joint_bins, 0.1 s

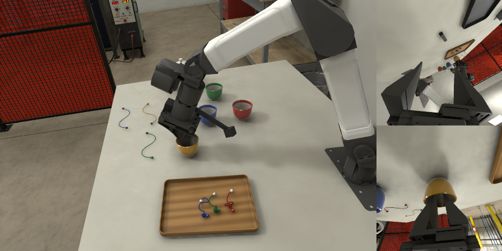R joints -20 24 96 36 90 -1, 463 -444 36, 38 -14 -91, 32 95 -1, 17. L joints 64 -30 145 14 89 -48, 220 37 108, 33 -71 -63, 81 -13 57, 75. Camera 433 119 510, 3 -81 -59, -99 4 -11

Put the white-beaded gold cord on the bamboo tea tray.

128 129 131 124 128 128 58 128 128 128 128 128 128 255
